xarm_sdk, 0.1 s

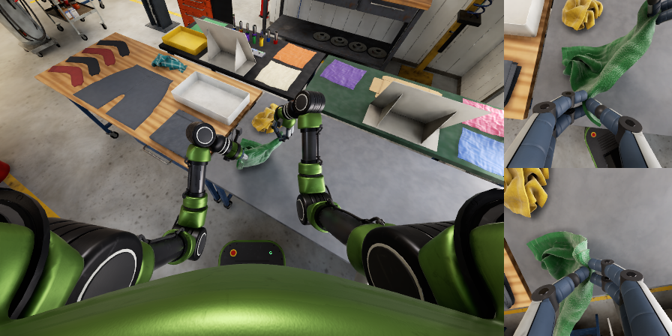R 591 -128 1039, 0 0 -100, -60 -80 0, 0, tips 0 -7 145, 12 9 147, -12 8 147. L 495 50 1037, 40 -20 -89, -49 -87 -3, 0, tips 0 5 145, 12 -9 147, -12 -7 146. Base. Head 0 62. Camera 98 0 1667, 47 0 -88, 0 -100 0
right.set_servo_cartesian([590.9, -127.9, 1039.0, -179.9, -0.2, -36.6])
right.set_gripper_position(0)
right.move_thumb(0.0, -6.7, 145.2)
right.move_index(11.5, 9.0, 147.2)
right.move_middle(-11.5, 8.2, 146.9)
left.set_servo_cartesian([495.3, 49.9, 1037.3, -178.4, -26.5, -30.2])
left.set_gripper_position(0)
left.move_thumb(0.0, 4.7, 145.4)
left.move_index(11.5, -9.3, 147.5)
left.move_middle(-11.5, -7.3, 145.6)
base.move(0.0, 0.0, 0.0)
head.move(0.0, 62.0)

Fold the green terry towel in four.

right.set_servo_cartesian([574.1, -119.0, 1072.3, -180.0, -0.1, -46.7])
right.set_gripper_position(3)
right.move_thumb(0.0, 19.1, 129.9)
right.move_index(11.5, -12.7, 136.5)
right.move_middle(-11.5, -12.7, 136.4)
left.set_servo_cartesian([520.0, 73.9, 1070.9, -176.6, -33.0, -30.6])
left.move_thumb(0.0, -20.5, 129.0)
left.move_index(11.5, 13.8, 135.8)
left.move_middle(-11.5, 11.1, 136.3)
head.move(0.1, 62.0)
